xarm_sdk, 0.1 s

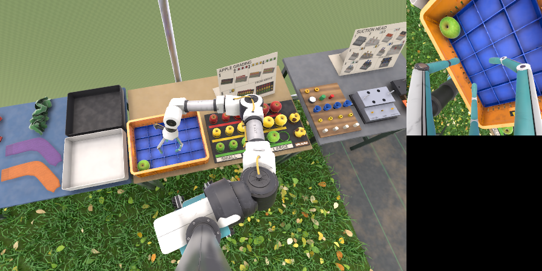R 427 28 156, -11 28 -95, 33 -89 -30, 83, tips 0 -48 199, 42 24 200, -42 24 200. Base. Camera 29 -30 1253, 33 -14 -93, -39 -92 0
arm.set_servo_cartesian([426.9, 27.7, 155.5, -162.2, 0.3, 20.6])
arm.set_gripper_position(406)
arm.move_thumb(0.0, -47.9, 199.5)
arm.move_index(41.9, 24.2, 199.6)
arm.move_middle(-41.6, 24.3, 199.7)
base.move(0.0, 0.0, 0.0)

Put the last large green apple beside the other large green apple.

arm.set_servo_cartesian([428.7, 96.4, 157.1, -161.8, 0.0, 25.5])
arm.move_thumb(0.0, -48.1, 198.7)
arm.move_index(41.8, 24.0, 199.7)
arm.move_middle(-41.6, 24.2, 199.8)
base.move(0.0, 0.1, 0.0)
